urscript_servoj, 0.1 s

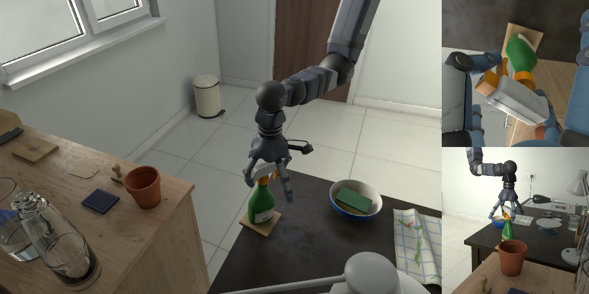R joints -11 11 93 1 -104 15, 356 71 187, 0 0 -100, 100 -8 0, 74, tips 0 -35 148, 100 0 140, 0 54 147, -100 0 140. Torso joints 559. Base. Camera 709 518 745, -34 -71 -62, -87 49 -8
servoj([-0.1964, 0.1839, 1.6238, 0.0122, -1.8071, 0.2630])
rq_move(130)
set_thumb([0.000, -0.035, 0.148])
set_index([0.100, 0.000, 0.140])
set_middle([0.000, 0.054, 0.147])
set_ring([-0.100, 0.000, 0.140])
set_torso([0.559])
set_base([0.000, 0.000, 0.0000])

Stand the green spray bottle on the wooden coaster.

servoj([-0.1938, 0.2028, 1.5975, 0.0096, -1.7974, 0.2627])
rq_move(96)
set_thumb([0.000, -0.050, 0.146])
set_index([0.110, 0.000, 0.133])
set_middle([0.000, 0.065, 0.147])
set_ring([-0.110, 0.000, 0.133])
set_base([0.000, 0.000, 0.0001])
